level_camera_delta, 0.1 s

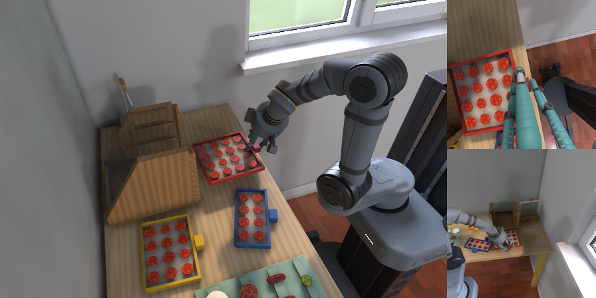R 87 702 789, -21 89 41, 68 -17 71, 39. Base. Camera 768, -2 68 73, 100 2 0

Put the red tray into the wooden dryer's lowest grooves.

R495501493500504501491
